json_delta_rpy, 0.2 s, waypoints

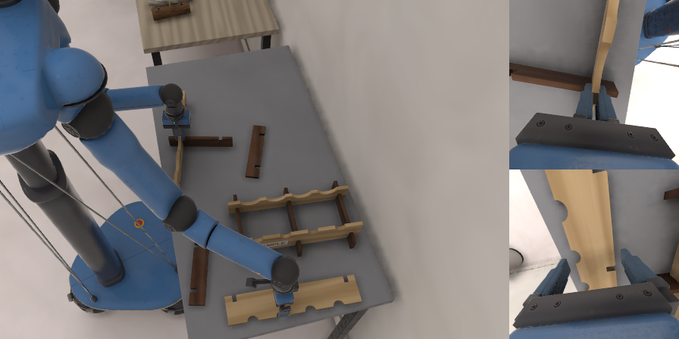R 361 -638 54, 0 0 -100, 32 95 1, 94. L 347 58 62, 1 0 -100, -88 48 0, 12. Base. Camera 76 -939 1383, 28 47 -84, 87 -49 2

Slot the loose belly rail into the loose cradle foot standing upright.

{"right": {"position": {"x": 2.9, "y": 0.2, "z": -1.0}, "rotation": {"roll": 0.0, "pitch": 0.1, "yaw": 0.0}}, "left": {"position": {"x": -0.8, "y": 0.5, "z": -11.4}, "rotation": {"roll": -0.2, "pitch": 0.1, "yaw": -0.2}, "grip": 0.00}, "base": {"forward": 0.0, "left": 0.3, "turn_left": 0.0}}
